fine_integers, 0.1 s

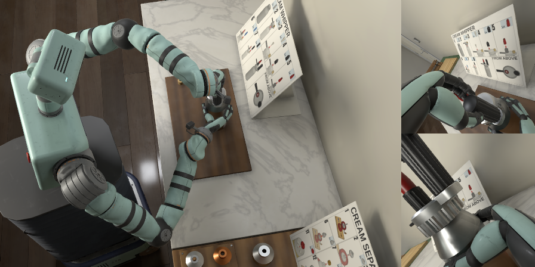R 577 -35 133, 31 95 -9, 95 -31 0, 74, tips 13 -4 105, 18 84 106, 4 83 106. L 565 -69 279, 2 3 -100, -67 -75 -4, 26, tips 13 -21 105, 20 -60 106, 6 -59 106. Base. Camera 235 -810 1469, 16 45 -88, 92 -38 -3
57671,-3519,13325,-15168,-10912,-13842,7418,1275,-353,10458,1766,8361,10555,385,8291,10596,56483,-6897,27887,-29026,11060,-87,2610,1308,-2054,10451,2042,-5967,10554,576,-5879,10558,0,0,0

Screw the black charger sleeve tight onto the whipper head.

57678,-3517,13310,-15172,-10929,-13842,5933,1425,3742,10160,1747,5931,10761,382,6752,10548,56460,-6947,27868,-29021,11068,-76,1065,1308,-2353,10351,1942,-5667,10454,576,-5679,10458,2,7,5
